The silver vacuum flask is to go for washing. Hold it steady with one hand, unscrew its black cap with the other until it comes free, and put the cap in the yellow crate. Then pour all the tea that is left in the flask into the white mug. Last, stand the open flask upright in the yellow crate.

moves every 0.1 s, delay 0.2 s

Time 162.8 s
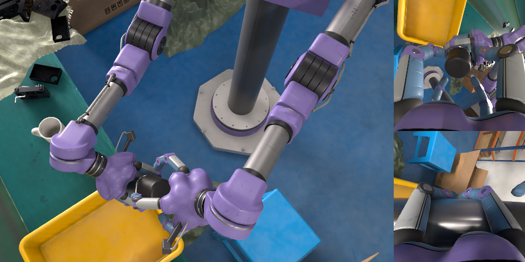C570 R470757292571565472515448416015t500478668i512497668m497513668r488499668 L477724288443578527418450472100t500561679i558500679m500442679r442500679

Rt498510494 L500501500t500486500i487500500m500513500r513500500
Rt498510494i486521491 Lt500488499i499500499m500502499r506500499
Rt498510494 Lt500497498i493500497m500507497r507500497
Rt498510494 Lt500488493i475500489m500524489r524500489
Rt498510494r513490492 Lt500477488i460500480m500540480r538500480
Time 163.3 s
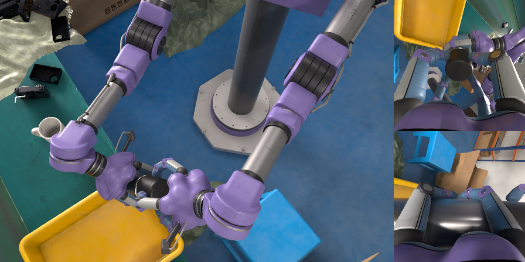C570 R470757292571565472514448416015t500479669i512497668m497513668r487500669 L476726288443577527418450472068t500543680i546500680m500455680r456500680

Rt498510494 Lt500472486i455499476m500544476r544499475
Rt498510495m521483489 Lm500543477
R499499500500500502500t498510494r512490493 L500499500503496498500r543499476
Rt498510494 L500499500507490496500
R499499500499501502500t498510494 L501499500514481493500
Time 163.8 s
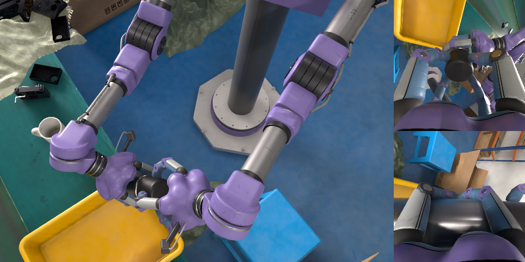C570 R470757292571565472515448416015t500479669i512497668m497513668r488500668 L476726288443577527418450472065t500542677i544501678m500457678r458501678

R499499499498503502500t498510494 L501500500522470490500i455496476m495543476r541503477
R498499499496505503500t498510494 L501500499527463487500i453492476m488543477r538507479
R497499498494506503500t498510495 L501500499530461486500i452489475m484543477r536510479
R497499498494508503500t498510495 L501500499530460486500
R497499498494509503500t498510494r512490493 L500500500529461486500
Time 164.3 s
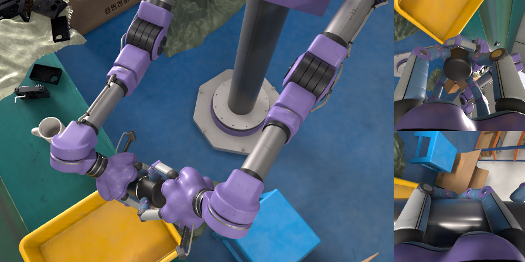C570 R471757292570566472515449415015t500479668i512498668m497513668r488500668 L476726288443578527432474431064t500541677i547506679m510457678r463495677

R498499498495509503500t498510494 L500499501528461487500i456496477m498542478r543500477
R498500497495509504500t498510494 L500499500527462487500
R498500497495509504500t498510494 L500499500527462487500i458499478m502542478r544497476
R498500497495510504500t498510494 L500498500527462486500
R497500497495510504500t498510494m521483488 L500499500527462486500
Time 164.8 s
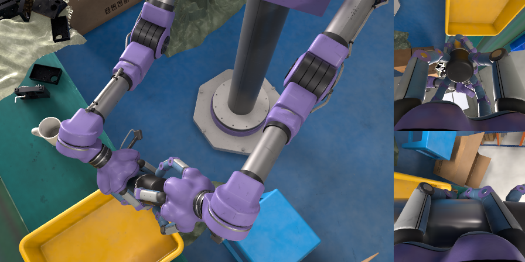C570 R469757290562565456506439421015t500479668i513498668m498513668r488500668 L476726288443577528495531405065t500542678i542499678m496458678r457503679

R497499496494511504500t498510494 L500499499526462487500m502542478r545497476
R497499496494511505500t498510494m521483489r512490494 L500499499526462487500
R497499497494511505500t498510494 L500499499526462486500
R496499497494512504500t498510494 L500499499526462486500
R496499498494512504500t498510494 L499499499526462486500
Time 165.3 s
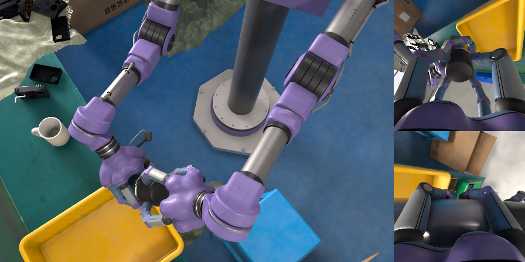C570 R467757287550561438498430429015t500479668i513498668m498513668r488500668 L476726288443577529560563451065t500542678i542499678m497458678r457502679

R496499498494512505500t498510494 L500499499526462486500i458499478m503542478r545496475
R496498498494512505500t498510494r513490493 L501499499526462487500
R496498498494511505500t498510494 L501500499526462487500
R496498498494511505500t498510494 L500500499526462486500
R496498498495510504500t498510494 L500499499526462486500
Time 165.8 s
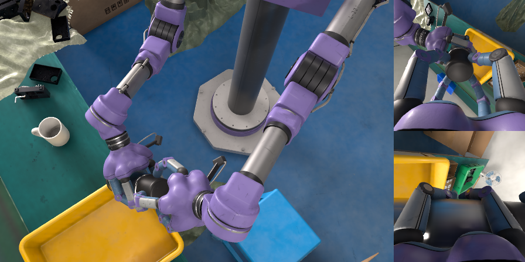C570 R464756285532553422489420441015t500479668i513498668m498513668r487500669 L476726288443577529581548533065t500542677i543500678m498457678r457502679

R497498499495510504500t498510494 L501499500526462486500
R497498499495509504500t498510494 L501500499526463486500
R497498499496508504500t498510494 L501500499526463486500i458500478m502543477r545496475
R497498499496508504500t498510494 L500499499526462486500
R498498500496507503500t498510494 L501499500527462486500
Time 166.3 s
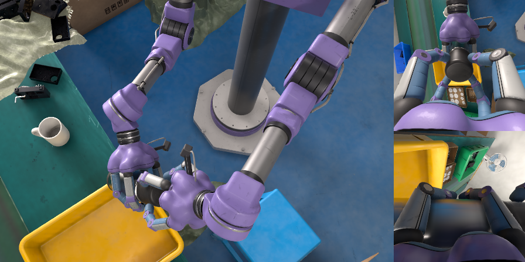C570 R462755283516545412485413453015t500479668i513498668m498513668r487500669 L476726288443577528542498591065t500541677i543500678m499457678r457501679

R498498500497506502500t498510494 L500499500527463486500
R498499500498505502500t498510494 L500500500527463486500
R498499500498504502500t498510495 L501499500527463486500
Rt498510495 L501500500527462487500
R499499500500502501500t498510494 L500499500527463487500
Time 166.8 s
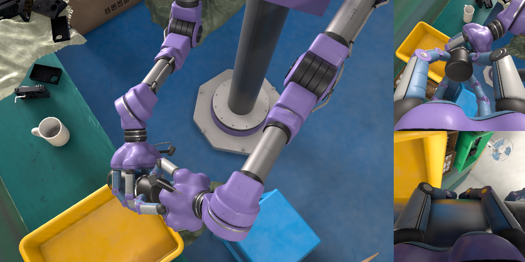C570 R460754283504538408484409462015t500479668i513498668m498513668r487500669 L476726288443577528471449581065t500541677i544500678m500457678r458500679

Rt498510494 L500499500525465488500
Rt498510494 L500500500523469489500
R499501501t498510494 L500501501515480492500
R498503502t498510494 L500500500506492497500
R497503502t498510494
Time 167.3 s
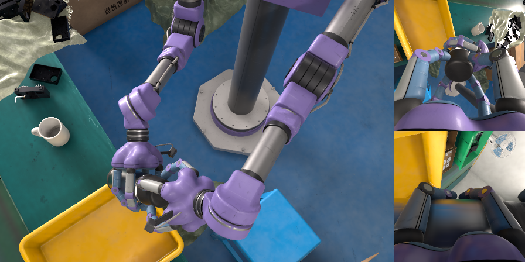C570 R460754283500537407484408464015t500479668i513498668m498513668r487500669 L476726288443577527424438516065t500541677i544501678m500457678r458500679

R497503502t498510494 L500500500500500500500
Rt498510494
R499501501t498510494
R500499500501500500500t498510494 Li457498477m499543477
Rt498510494
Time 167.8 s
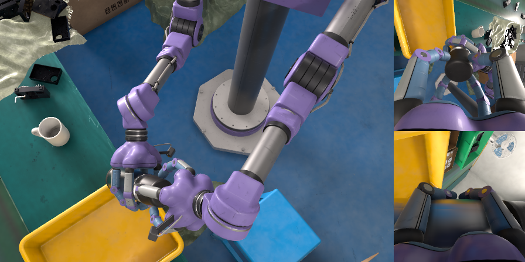C570 R458756283500536407484408464015t500479668i513498668m498513668r487500669 L476726288443578527421439507065t500541677i544501678m500457678r458500679

Rt498510494
R498501501t498510494 L502497499
R496503502t498510494 L505494498499501501500
R495507503t498510494 L508489496498502501500
R494509504t498510494 L510486495498504501500
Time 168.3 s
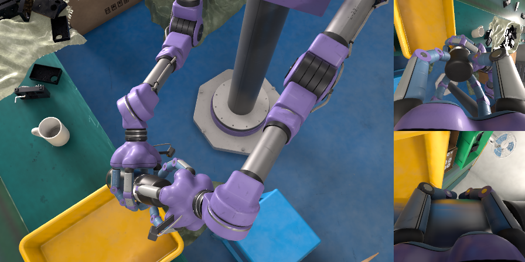C570 R458756283501536407483408464015t500479668i513498668m498513668r487500669 L476726288443577527421439507065t500541677i544500678m500457678r458500679

R491510505501501499500t498510494 L510488495499504502500
R489508507501503498500t498510494 L509493497500503503500
R485506509500508498500t498510494 L506502500504502506500
R480504512499512499500t498510494 L503510504507502509500
R473505517498516500500t498510494 L503518505511501512500
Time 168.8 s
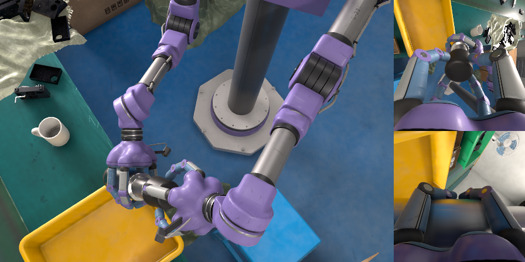C570 R454761286500536407481408464015t500479668i513498668m498513668r487500669 L481720286442576528423437513065t500541677i544500678m500457678r458500679

R467506522498519502500t498510494 L503520507514500515500
R465508524495521500500t498510494 L505521508515500516500
R465510524492523496500t498510494 L506522508515500516500
R468513524490522493500t498510494 L506520508515500515500
R472513522488520491500t498510494 L506520508515499514500
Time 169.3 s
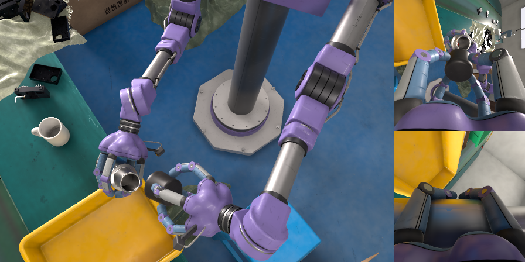C570 R438764295473531409471407477015t500479668i513498668m498513668r487500669 L482728289427554542440420499065t500541677i544500678m500457678r458500679

R475514521487518491500t498510494 L506518507515498514500t500474488i457498477m499544476r544496475
R476512521487515492500t498510494 L507518507515498513500
R478512520488513494500t498510494 L508517507514498513500
R479513520489511495500t498510494i485520490 L508518508514498513500
R480513519489509496500t498510494r513491492 L509518507515497513500
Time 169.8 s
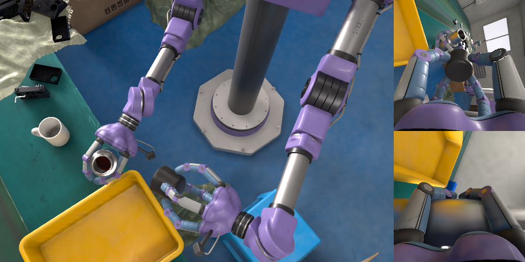C570 R422771307448517416454412510015t500479668i513498668m498513668r487500669 L485737293416521551462411475065t500541677i543500678m500457678r458500679

R482514518490507496500t498510494i485520491 L508516506514497512500
R484515516490506495500t498510494 L507514506512498510500
R485516515491506495500t498510494r512490493 L506511505510498508500
R487517513492505496500t498510494i485520490 L504508504507499505500
R491516510494503498500t498510494 L502504502504499503500
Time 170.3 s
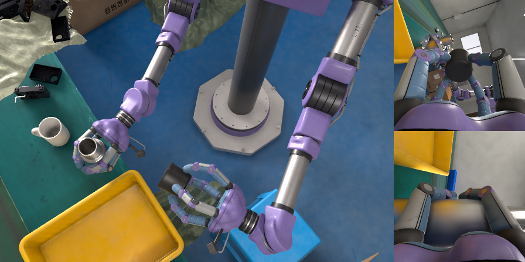C570 R411778317438505422450421535015t500479668i513498668m498513668r488500668 L489744297413490548484414452065t500541677i543500678m500457678r458500679

R494515506496502498500t498510494
R497512503t498510494
R499510501t498510494
R500508500t498510494r512491494
R500506500500500499500t498510494
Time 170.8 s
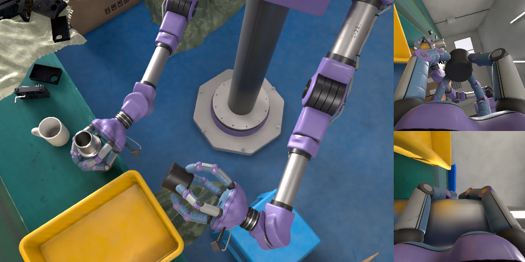C570 R407786321434500425448427546015t500479668i512498668m498513668r488500668 L490746298413482545489417446065t500541677i543500678m500457678r458500679

Rt497510494
Rt497510494r513490493
R500500500t497510494
R500500500501500499500t497510494
Rt497510494
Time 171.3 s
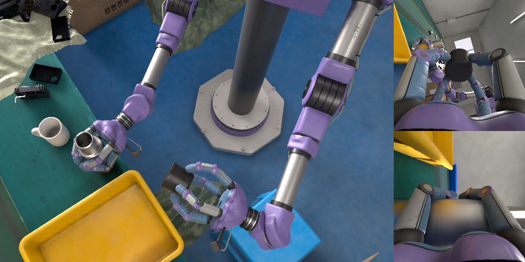C570 R407788321434499425448428546015t500479668i512498668m498513668r487500669 L490746298413482545489417446065t500541677i543500678m500457678r458500679

Rt497510494i486520491
Rt497510494
Rt497510494 Lt500475488r545495474
Rt497510494r513491492
R500501500t497510494
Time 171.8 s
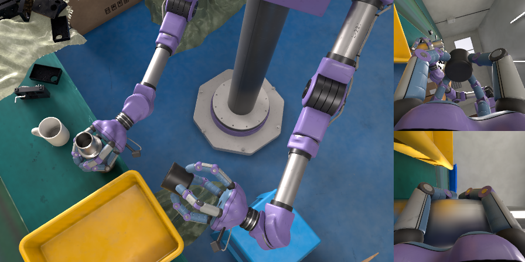C570 R407788321434500425448428546015t500479668i513498668m498513668r487500669 L490746298413482545489417446065t500541677i543500678m500457678r458500679

R500502500t497510494
R500503500t497510494m521483489r512491493
Rt497510494
R500502500t497510494
R500499500t497510494
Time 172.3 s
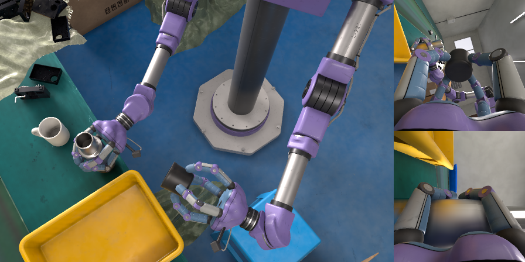C570 R407789321434500425448428546015t500479668i513498668m498513668r488500668 L490746298413482545489417446065t500541677i544500678m500457678r458500678

Rt497510494
Rt497510494
Rt497510494
Rt497510494
Rt497510494r512490494
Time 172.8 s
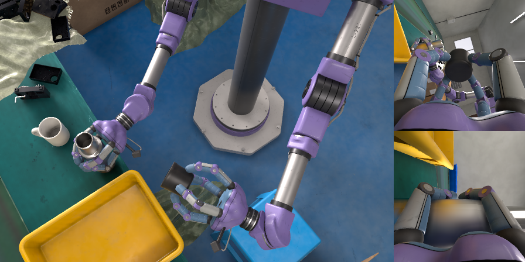C570 R407789321434500425448428546015t500479668i513498668m498514668r488501668 L490746298413482545489417446065t500541677i544500678m500457678r458500678

R500500500500500500500t499505497i492510496m506490495r506496497
Rt500501500i499500500m500499500r500500499
R501499500t500498500i502500500m501502500r498500499
Rt500497500i504502501m503503500r498499500
R501496501t500486503i519504505m504518504r482498504
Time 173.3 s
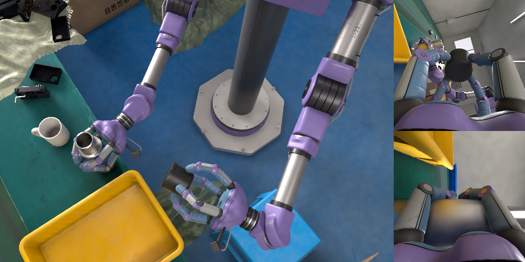C570 R407789321434499425448428546017t500478669i513496668m495515669r486501669 L490746298413482545489417446065t500541677i544500678m500457678r458500678

R502493503t500467508i542505508m505540508r459498508
R506489507t500448507i560505506m504560506r442498506
R510485512t500454504i555502503m501550504r451500504 Lt500476489
R517481519t500477502i529500502m500528502r472500502
R523480527t500495501i509499501
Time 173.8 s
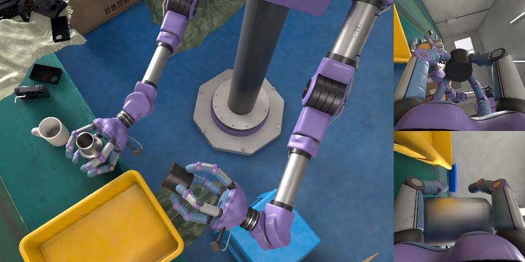C570 R408785323434500425448428546094t500441677i554500677m500554677r447500677 L490746298413482545489417446065t500541677i544500678m500457678r458500678

R528483532
R529486534
R528487532499500501500
R525484528499500502500
R520477522499501504500
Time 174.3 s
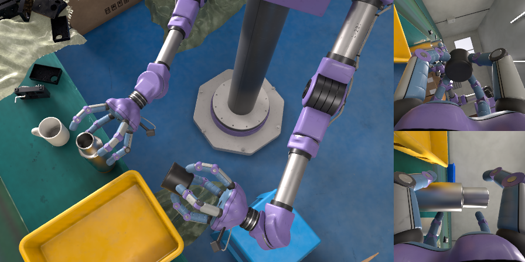C570 R420776337434501425448428545144t500419679i582500678m500582679r419500679 L490746298413482545489417446065t500541677i544500678m500457678r458500678

R513466515499501506500
R507455506498501508500
R501446497497500509500
R495441488495499508500
R490441481493498507500
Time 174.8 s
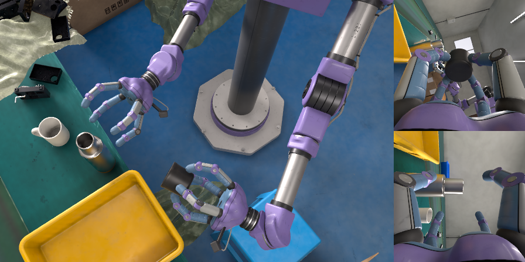C570 R430761347433494426454425547144t500419679i582500679m500582679r419500679 L490746298413482545489417446065t500541677i544500678m500457678r458500678

R485445475491497504500
R479450471491497500500
R470457470492498496500
R463465472493499490500
R461475475495499485500
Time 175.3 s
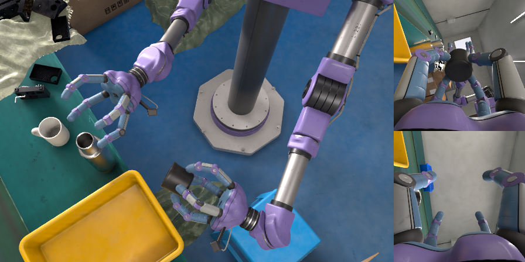C570 R423731337437479425459427555144t500419679i582500679m500582679r419500679 L490746298413482545489417446065t500541677i544500678m500457678r458500678

R465487477497498479500
R471497477498496474500
R484505475496493468500
R498509473493490463500
R514512470490486458500
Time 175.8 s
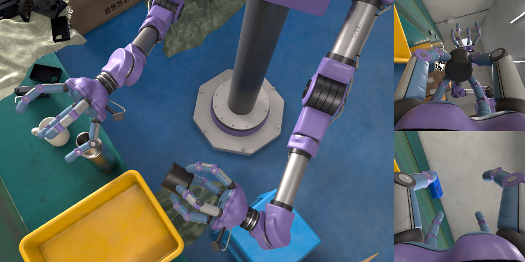C570 R405720323436491424437449559144t500419679i582500679m500582679r419500679 L490746298413482545489417446065t500541677i544500678m500457678r458500678

R526512469487484454500
R536512469488483451500
R542512469492483451500
R542515473499482457500
R541518477505480466500
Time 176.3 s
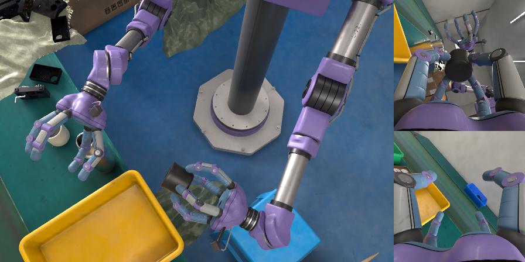C570 R414726306461517409412521542144t500419679i582500679m500582679r419500679 L490746298413482545489417446065t500541677i544500678m500457678r458500678

R539519484510477474500
R539519490512476479500
R539517498512475480500
R539516504512475478500
R537513509511476477500
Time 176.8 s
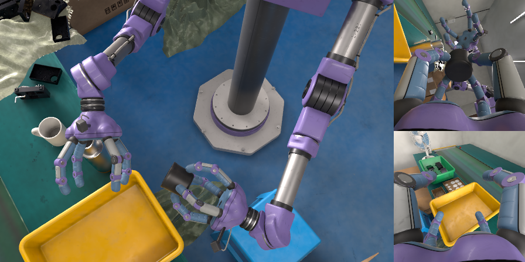C570 R438735296510536407429568519144t500419679i582500679m500582679r419500679 L490746298413482545489417446065t500541677i544500678m500457678r458500678

R535511512510476476500
R532509514510476475500 Lt500477490i457497477r545494473
R529508515509477476500
R525506515507479479500
R521504514504481482500
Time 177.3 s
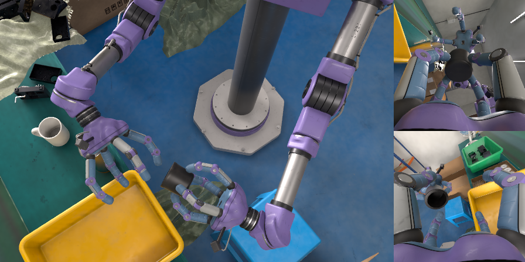C570 R459741301561536429457590508144t500419679i582500679m500582679r419500679 L490746298413482545489417446065t500541677i544500678m500457678r458500678

R514503511503486486500
R509503507502491491500
R505503504501495496500
hold
hold
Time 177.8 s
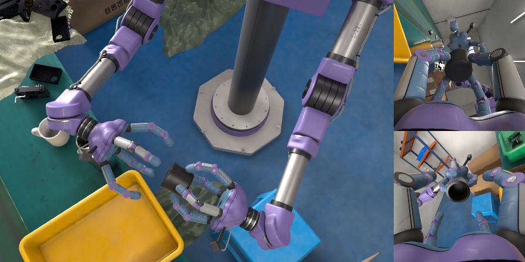C570 R469742308586518453483598506144t500419679i582500679m500582679r419500679 L490746298413482545489417446065t500541677i544500678m500457678r458500678

hold
hold
hold
R500501500
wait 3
R503501498501500500500t500508500i491500500m500492500r508500500
R507501496t500512500i487500500m500488500r512500500
R513502494i487500500m500488500r512500500
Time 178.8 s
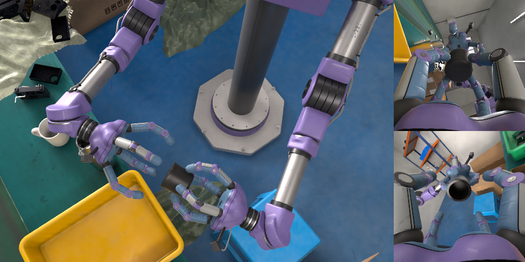C570 R470742308587517454483598506144t500419679i582500679m500582679r419500679 L490746298413482545489417446065t500541677i544500678m500457678r458500678

R518503491500500499500t500505500i488500500m500488500r512500500
R520504490501500499500t500510500i488500500m500488500r512500500
R519504490t500511500i488500500m500488500r512500500
R514503492501501500500t500512500i488500500m500488500r512500500
R509502495t500512500i488500500m500488500r512500500
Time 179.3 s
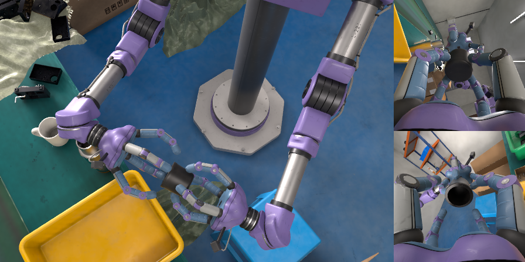C570 R477744305587517455485599508112t500433679i564500679m500565679r436500679 L490746298413482545489417446065t500541677i544500678m500457678r458500678

R504501498t500512500i488500500m500487500r512500500
Rt500513500i488500500m500487500r512500500
R500500500i493500500m500493500r507500500
Rt500508497i488500496m500488496r512500496
Rt500519491i471499487m500473487r528500487
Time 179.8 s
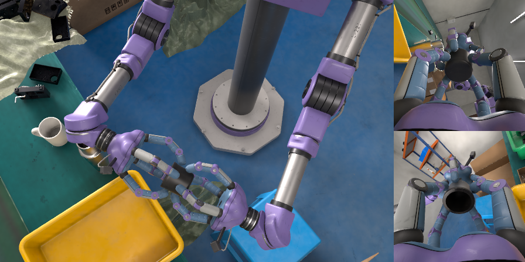C570 R481745302587518454485598509073t500453679i546500679m500546679r454500679 L490746298413482545489417446065t500541677i544500678m500457678r458500678

Rt500529485i458499477m500460477r541500477
Ri458499477r541500477
Rm500462479r540499478
Lt500483493i466497484m499535483r535497482
L501500499t500494498i488499496m499513496r513498495
L502500499t500501500i501500500m500499500r499500500
L505501497t500503500i503500500m500497500r497500500
L510502495t500505500i504500500m500496500r496500500
R498503498500500502500 L516503492t500516501i515500500m500485500r483500500
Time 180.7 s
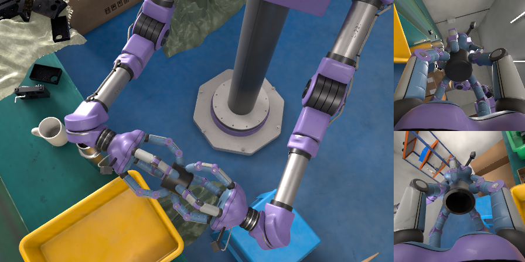C570 R482745302587518454485598509065t500456678i543500678m500541677r458501678 L490746298413482545489417446068t500542678i545500679m500455679r457500679

R496507494500501504500 L521504489t500514501i513500500m500485500r485500500
R493514487500503507500 L525504486i509500500m500491500r490500500
R490521481500505511500 L529504485499499500500t500503500
R486528475500506515500 L534503484498498500500
R483531471500507518500 L538502483496497500500
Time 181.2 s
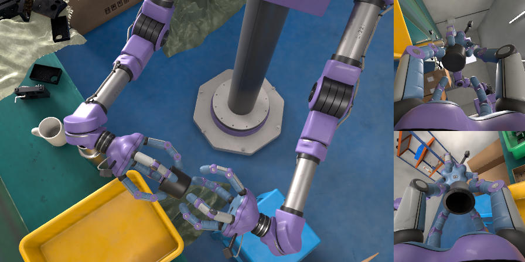C570 R480748300585523452479597509065t500457678i543500678m500541677r458501678 L499748293413482545489417446099t500558679i559500679m500440679r441500679

R480534470501508520500 L540500482495496500500
R479534471502508521500 L541499483494496500500
R480534471502508521500 L537499485494496500500
R480534471502508521500m501462480r540498479 L531499488495496500500
R479533473503508521500 L522499492
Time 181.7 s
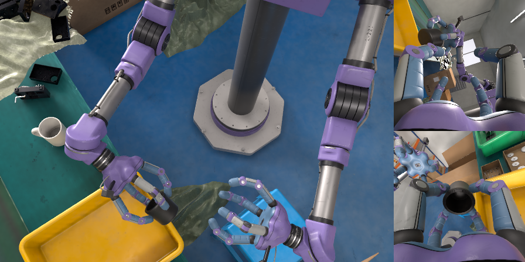C570 R470766285568547444451586514065t500457678i543500678m500541677r458501678 L519748284410486541492413452100t500559679i560500679m500440679r441500679

R479531474504509520500 L513499495499499500500
R478529475505511518500 L506500498
R479528476506512517500 L502500500
R480526478506513517500
R482526481505513517500
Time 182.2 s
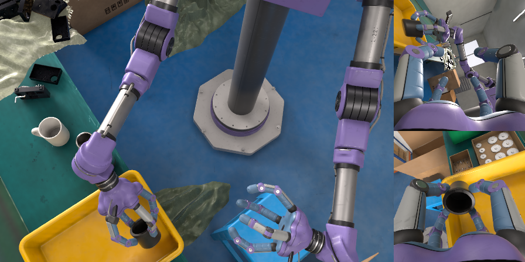C570 R458784270540570441428564527065t500457678i543500678m500541677r458501678 L529748280408488538494410456100t500559679i560500679m500440679r441500679

R483525485504512518500
R486524487504511518500
R493523491504511516500
R499521495503511512500
R503517498502509508500m502462480r540497478
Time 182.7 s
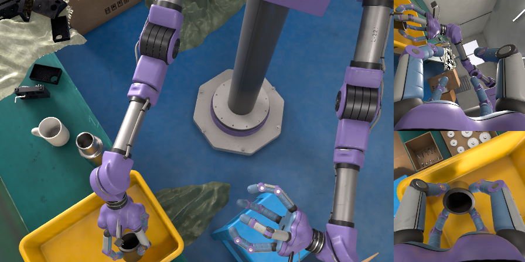C570 R447799261506583444421538548065t500457678i543500678m500541677r458501678 L529748280408488538494410456100t500559679i560500679m500440679r441500679

R503511499501506505500
R504506499501504503500
R502504500
hold
R500501501
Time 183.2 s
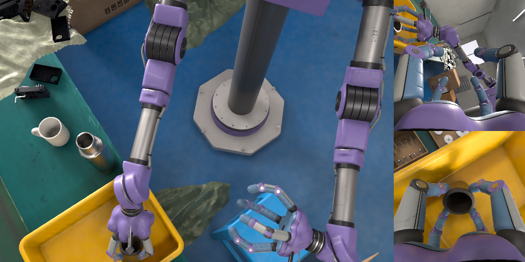C570 R447807260487584448424525560065t500456678i543500678m500541677r458500678 L529748280408488538494410456100t500559679i560500679m500440679r441500679

hold
hold
hold
hold
R500499500
hold
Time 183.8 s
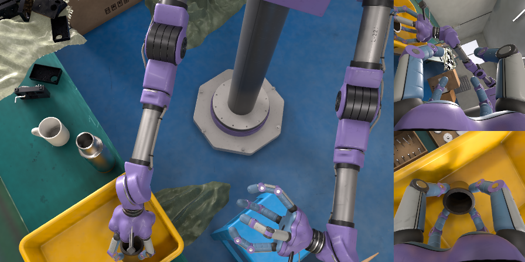C570 R447807261487584448424525560065t500456678i543500678m500541677r458500678 L530748280408488538494410456100t500559679i560500679m500440679r441500679

R500499500
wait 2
Rt500528486i458499477r540496478
Rt500515494i477499491m501480492r522498491
R500499500t500500501i499500500m500499500r501500500
R501498501t500498500i502500500m500502500r498500500
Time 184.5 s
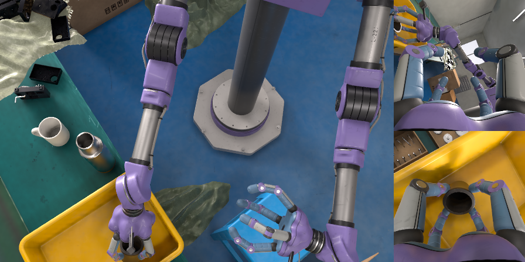C570 R447807260487584448424525560065t500456678i543500678m500541677r458500678 L530748280408488538494410456100t500559679i560500679m500440679r441500679

R501497502t500497500i503500500m500504500r497500500
R500494504t500491499i509500500m500511500r490500500
R498488505499499501500t500489500i511500500m500513500r488500500
R496483507499496501500t500494501i508500501m500509501r491500501
R493479508499494501500r497500501
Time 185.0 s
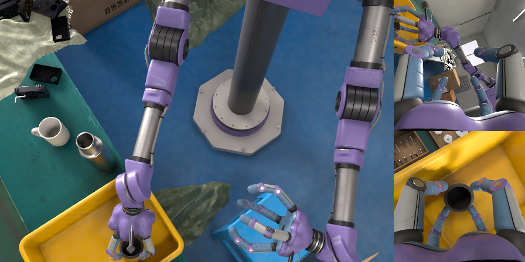C570 R447804262487584448424525560082t500448678i551500678m500549678r450500678 L530748280408488538494411456100t500559679i560500679m500440679r441500679

R490477507499492502500
R489479506499491502500
R490483504499493502500i499500500
R493490503500495501500
R496496501
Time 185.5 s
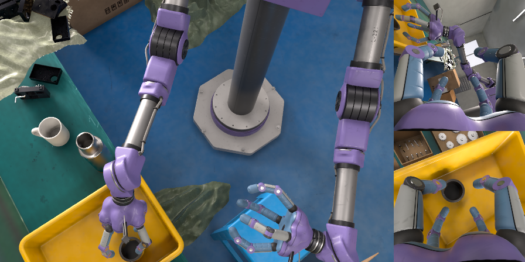C570 R443793265491583445416523549092t500445679i556500679m500556679r444500679 L530748280408488538494410456100t500559679i560500679m500440679r441500679

R498498500500499500500
R500500500
hold
hold
R496495500499498501500t500489500i511500500m500511500r489500500
R492489502498494502500t500477500i523500500m500523500r477500500
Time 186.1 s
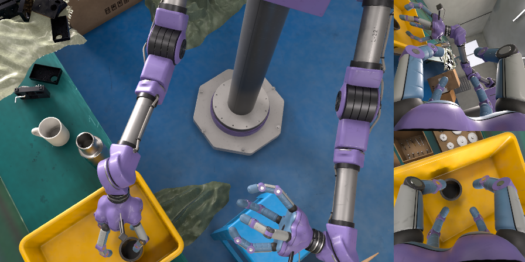C570 R442791266492583444414523546092t500445679i556500679m500556679r445500679 L530748280408488538494410456100t500559679i560500679m500440679r441500679

R484479505497488503500t500468500i533500500m500533500r467500500
R477470507496483505500t500465499i537500499m500536499r463500499
R470459510493478508500t500472500i532500499m500532499r467500499
R467453514491474510500t500482500i520500499
R465450518490472512500t500492499
